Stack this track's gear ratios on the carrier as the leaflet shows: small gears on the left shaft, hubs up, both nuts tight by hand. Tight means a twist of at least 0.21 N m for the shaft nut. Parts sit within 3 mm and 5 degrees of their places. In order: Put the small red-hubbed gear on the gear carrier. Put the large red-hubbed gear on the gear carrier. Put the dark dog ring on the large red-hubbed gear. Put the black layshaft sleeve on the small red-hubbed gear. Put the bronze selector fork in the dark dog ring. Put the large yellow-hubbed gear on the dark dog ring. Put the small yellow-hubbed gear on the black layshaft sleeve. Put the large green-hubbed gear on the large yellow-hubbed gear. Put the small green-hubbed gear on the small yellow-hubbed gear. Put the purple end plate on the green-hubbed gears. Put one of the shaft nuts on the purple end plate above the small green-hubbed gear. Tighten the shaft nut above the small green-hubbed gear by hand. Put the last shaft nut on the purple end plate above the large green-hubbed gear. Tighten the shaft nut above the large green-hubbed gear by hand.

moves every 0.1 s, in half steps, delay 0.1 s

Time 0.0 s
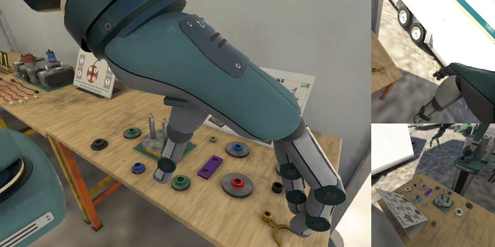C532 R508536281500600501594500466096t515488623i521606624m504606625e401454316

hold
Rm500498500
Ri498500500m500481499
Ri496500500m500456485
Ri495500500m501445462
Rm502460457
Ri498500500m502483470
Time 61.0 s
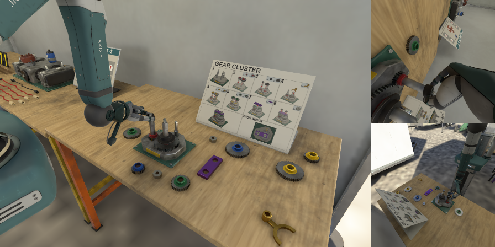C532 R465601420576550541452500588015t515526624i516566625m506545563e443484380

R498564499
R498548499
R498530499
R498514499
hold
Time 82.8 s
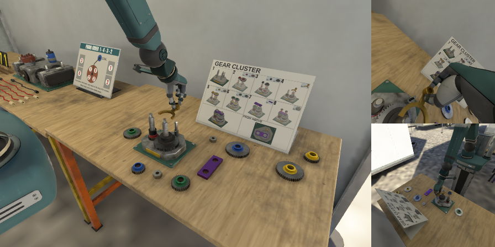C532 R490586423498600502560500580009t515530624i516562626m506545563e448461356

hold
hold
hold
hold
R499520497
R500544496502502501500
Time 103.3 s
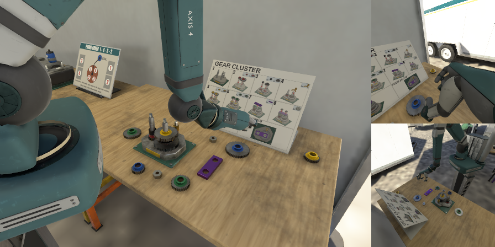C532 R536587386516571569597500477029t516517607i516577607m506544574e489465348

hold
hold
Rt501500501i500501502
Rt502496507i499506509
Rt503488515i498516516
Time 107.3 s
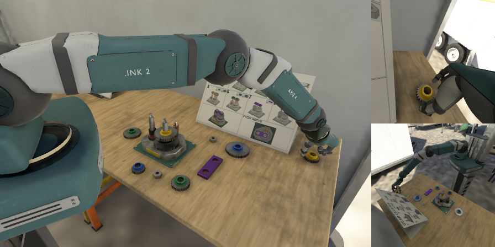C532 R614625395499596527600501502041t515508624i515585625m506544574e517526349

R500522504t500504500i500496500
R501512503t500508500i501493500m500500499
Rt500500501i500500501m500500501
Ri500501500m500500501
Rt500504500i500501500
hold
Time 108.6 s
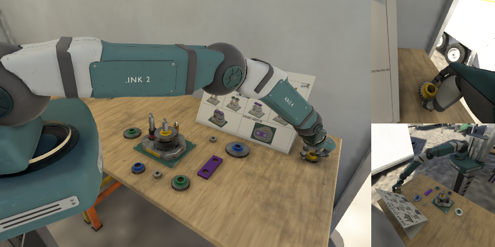C532 R614628396499596528600500503027t516518624i516576625m506544571e516531350

Ri502481496m500500497
Rm500500497
R493486501
R479454503500498500500m500500497
R462424507500496500500
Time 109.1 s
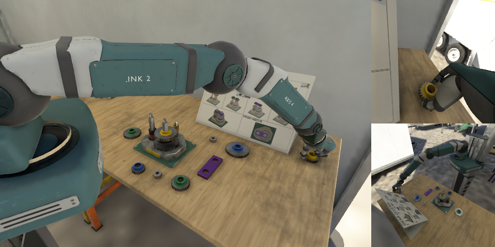C532 R613626396499596528600500503027t515518624i516575625m506544566e516524350

R443412509500496500500m500500497
R424422512500494500500
R409440516499492502500
R399458518499490502500m500501499
R395470518499490502500
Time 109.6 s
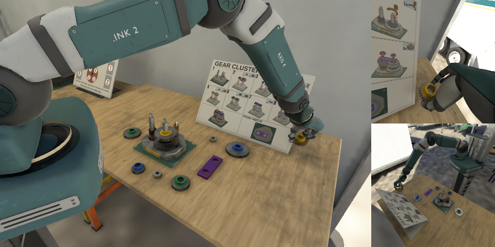C532 R594608399498596528600499509027t515518624i516575625m506544563e509494352

R390474520499488502500
R389476522499488502500
R389476522499486502500
R389476522499486502500
R389476522499486502500
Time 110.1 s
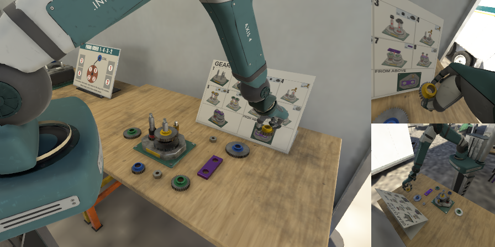C532 R565601404495596527598499520028t515518624i516575625m506545562e497477355

R389478522499486502500
R389478522499484502500
R389476522499482502500
R389476522499482502500
R389478522502482501500
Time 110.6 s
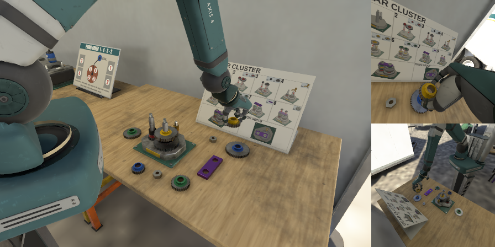C532 R536595409491596526594499534028t515518624i516575625m506545562e483465357

R388480524502480501500
R388480524499478502500
R386478523499478502500
R386478523499476502500
R386482523499476502500
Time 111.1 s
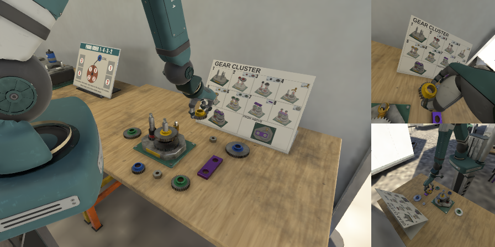C532 R506590414486596524586499552028t515518624i516575625m506545562e469457358

R386486523501474503500
R384492522502474501500
R384498522499472502500
R393504522499474502500
R412506519501478503500
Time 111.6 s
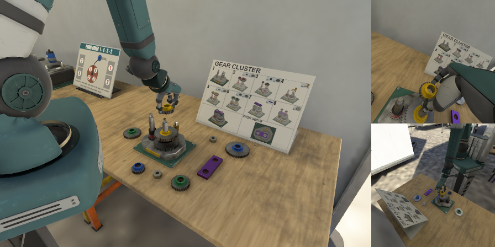C532 R477587418481596519571500571028t515518624i516575625m506545562e456454361

R440504512502486501500
R471500506
R488500501499498502500
R495500502
hold
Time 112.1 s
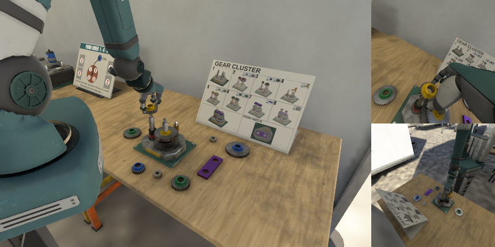C532 R467588420479596518564500577028t515518624i516575625m506545562e453454363

hold
R500518500
R501538498
R501544498
R500544500
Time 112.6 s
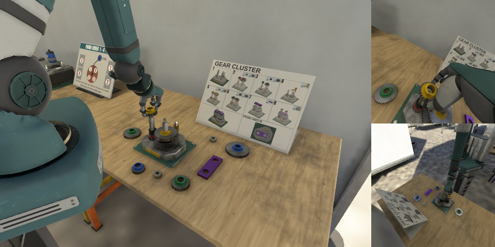C532 R467594420479596517564500577028t515518624i516575625m506545562e456459369

R499552497
R500560500
R500552500t503521496
R500534500
hold
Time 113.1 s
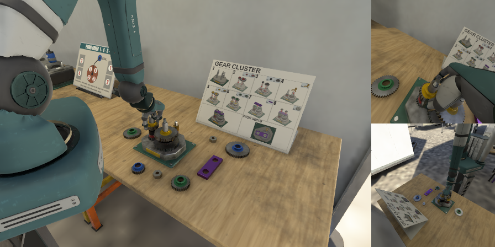C532 R467608420479596517564500577028t515518624i516575625m506545562e459471380

R500504500
hold
hold
Rt503516497i501486497
R500498500t501505499i500495499
Rt500499500i500501500
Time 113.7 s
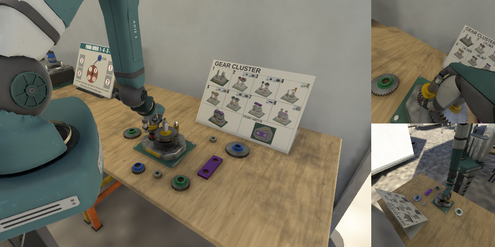C532 R467609420479596517564500577028t515517624i515576625m506545562e460471380

Rt500497500i501503500
Rt500495500i501505500
Rt500493500i500507500m500499505
Rt500495500i499504500m500499506
Rt500498500m500500507
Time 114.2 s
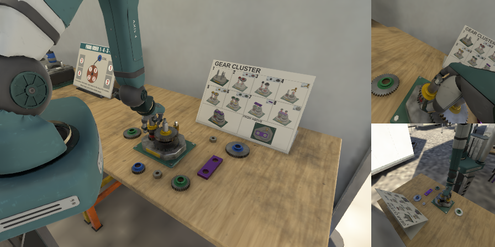C532 R467609420479596518564500577038t515511624i516583625m506544565e460471380

Rm500500506
Rt500501500m500500505
hold
Rm500500502
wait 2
R500470500
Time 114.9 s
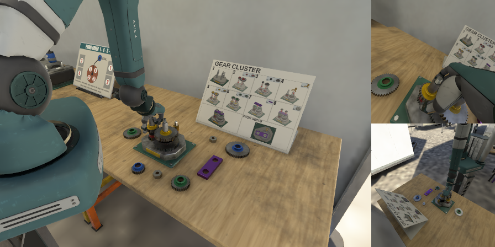C532 R467609420479596518564500577038t515510624i515583625m506544574e460471380

R497442503502500501500
R484434510505502502500
R472446518508502506500
R480468515506502505500
hold
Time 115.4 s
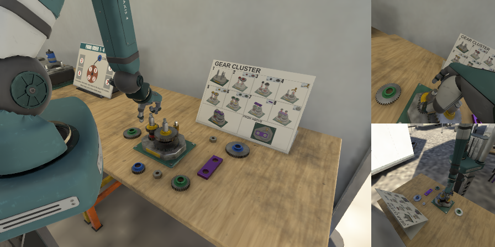C532 R463595423476595522565499576038t515510624i515583625m506544574e454460371

hold
hold
R497500501
hold
R500500500t500497501i500504501
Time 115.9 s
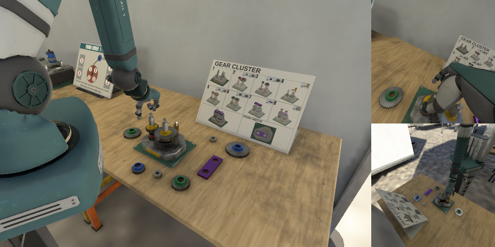C532 R462595423476594522565499576038t515510624i515583625m506544574e454460371

Rt500491501i500511501
Rt500484500i500517500
Rt500482498i500517498
Rt501487498
hold
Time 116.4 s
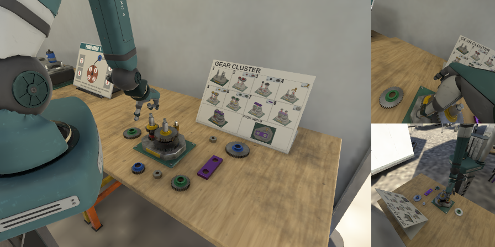C532 R462595423476594522565499576066t515492624i515603625m506544574e454460371

Rt500497499
hold
R497502503501502503500t499505501i500491502
R481518513506502507500t500515501i500483499
R462536526510504511500t500516499i500485497
R445550539517506516500t500513495i500488489
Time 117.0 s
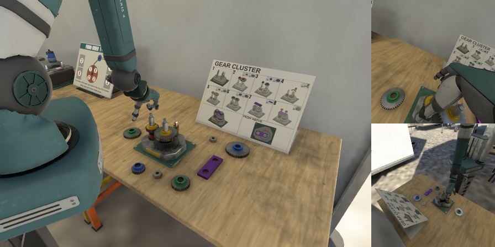C532 R460597425473593525566499575054t515498624i515591625m506544574e453465376

R439558542518506519500t500510489i501488484
R444570536516504518500t500511484
R454578529513504515500t500505491i501497494
R469572521510504511500t500505493i500499499
R480556511506502507500t500503498i500498499
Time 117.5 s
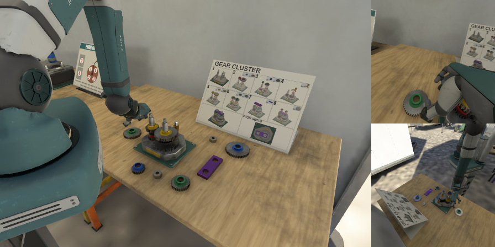C532 R446613435462584538569499572031t516514610i516577608m506544574e448483391

R489530504503500503500t500503498i500499500
Rt500503500i500497499m500500499
R500500500t501500499i500501500m500500501
Ri500501500m500500501
hold
hold
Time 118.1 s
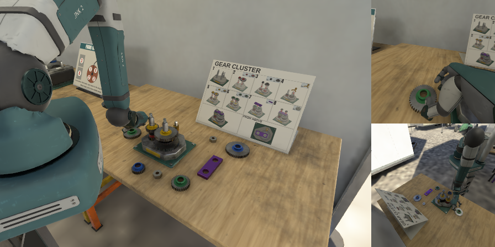C532 R443621437459582540570500571028t517517607i516576607m506544575e447491396

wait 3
R492514507500498500500
R483526514500496500500
R480532515500496500500
R483530514500496500500t500504500i500497500
R489526510t500505499i501495499m500500499
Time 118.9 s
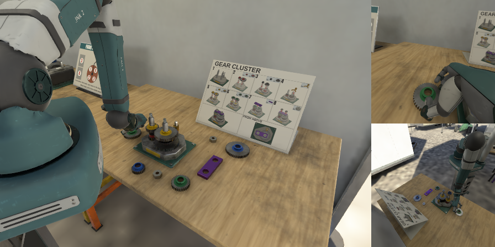C532 R440626440458582539568500573028t517517607i516576607m506544575e445498399

R494520504t500503500i500497500
R497512501500500500500t500505499i501495499m500500498
Rt500500501i500501501m500500501
Rt500504499i501494498m500500499
Rt501514496i503485494m500500497
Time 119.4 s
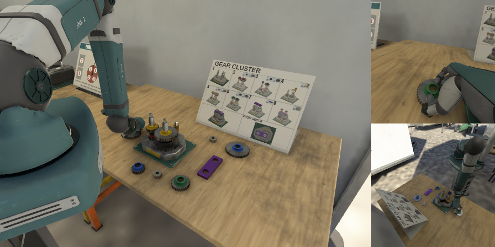C532 R439630440457582539567500574020t517523606i517571607m506544574e444500399

Rt502522492i504478489
Rt501517494i502484493m500500497
Rt501517494i503483493m500500497
Rt502519492i504481491m500500497
Rt502521491i504479489m500500497
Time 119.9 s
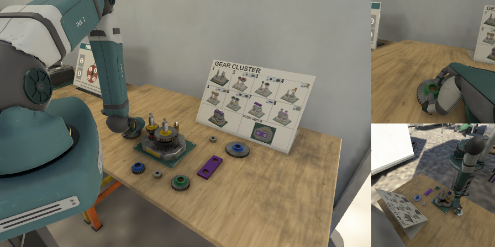C532 R439630440457582538567500574015t518526606i518567607m506544569e444500399

Rt501521490m500500497
Rt501523489i501477486m500500497
R502500501m500500497
R502494501e502494501
R501482498i504477487m500501498e502484501
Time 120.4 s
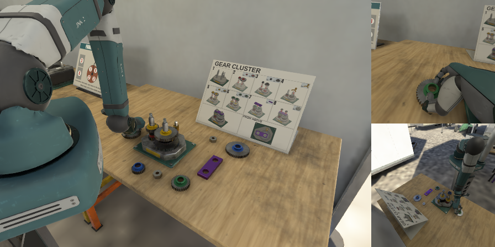C532 R439629441457582538567500574014t518526607i518567607m506544564e444500399

R502466501e500468500
R500454500e501456498
R501442498e500444496
R501444498e500444496
R501452498e501454498
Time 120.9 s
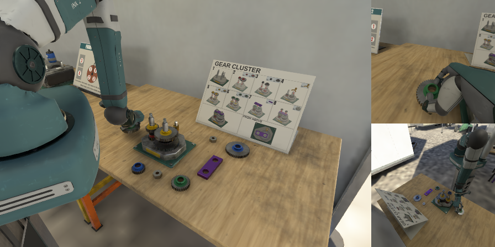C532 R439618441457582539567500574015t518526608i517567608m506545562e444488399

R500458500e500458500
R500458500e500460500
R500458500e500458500
R501456498e500456500
R501456498e500456500
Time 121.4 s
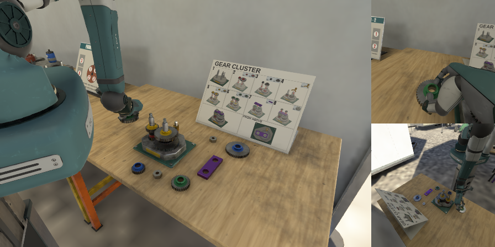C532 R439607441457582539567500574015t518526608i517567608m506545562e444476399

R501456498e500456500
R500456500e500456500
R500458500e500460500
R501468498e501470503
R501482498e501484503
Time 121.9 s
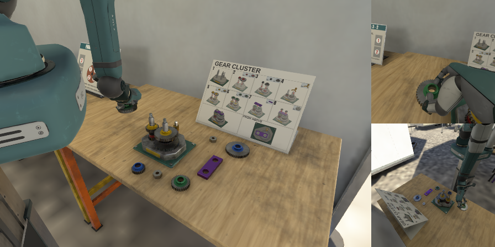C532 R439596441457582539567500574015t518526608i517567608m506545562e444466399

hold
hold
hold
hold
hold
R526486481500506500500
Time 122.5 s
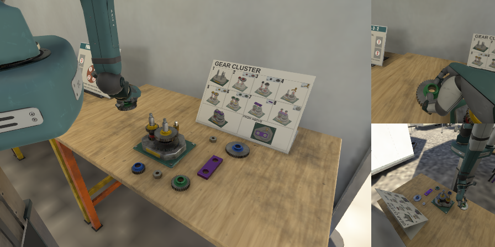C532 R439595441457582539567500574015t518526608i517567608m506545562e444466400

R555474461500514500500
R574468448500520500500
R584468442500524500500
R589474440500526500500t501524487
R591484436500526500500
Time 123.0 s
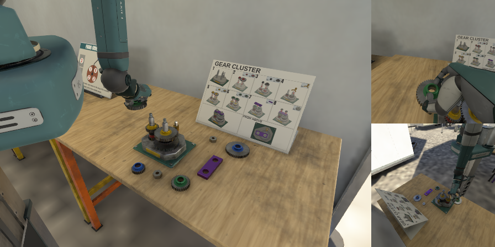C532 R456588429464582545578500562015t518526608i517567608m506545562e458459395

R591496432500528500500
R586506432500528500500
R573510441500524500500
R556508455500518500500
R532504473500510500500
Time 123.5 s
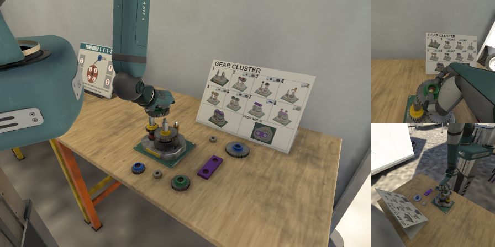C532 R476589414475582552590500543015t517526608i517567608m506545562e473461390

hold
hold
R501498498500500500500
hold
hold
R501498498
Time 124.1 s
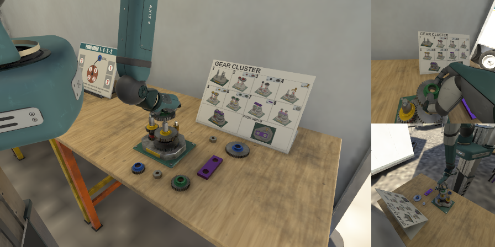C532 R480589411477582553592500539015t517526608i517567608m506545562e477463388

hold
R503498499
hold
R501496498
hold
R499506497
R498524499
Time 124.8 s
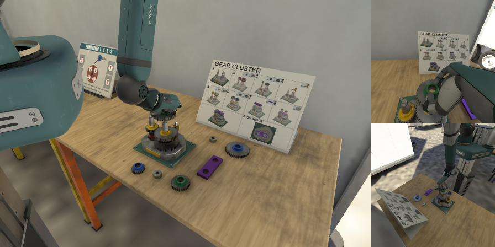C532 R480589411478582553592500539015t517526608i517567608m506545562e477463388

R498534499
R500532500
R501534498
R499538497
R501536498
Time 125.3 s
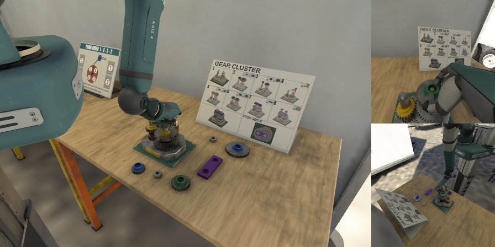C532 R480599411477582553592500539015t517526608i517567608m506545562e479474391

R501526498
R500514500
hold
R501500498
hold
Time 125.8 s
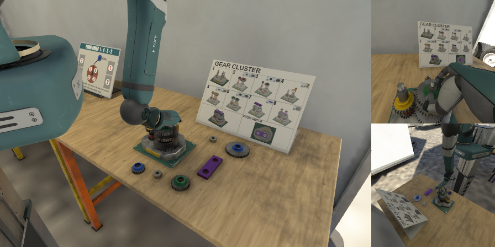C532 R480604411477582553592500539015t517526607i517567608m506545562e479479392

hold
R500498500t500513494i502487494
R500496500t499500500i500499500
R500494500t500498500i500502500
Rt500496500i499504500
Rt499492501i499508499m500499503
